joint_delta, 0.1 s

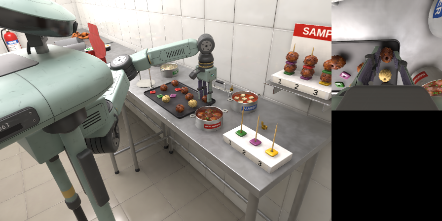R joints -39 105 79 91 75 100 144, 748 -81 32, 0 0 -100, -32 -95 0, 32. Torso joints 589. Base. Camera -48 -569 536, 62 59 -52, 64 -76 -10

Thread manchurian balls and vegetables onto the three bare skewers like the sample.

R503509492492492509502497 B500500500
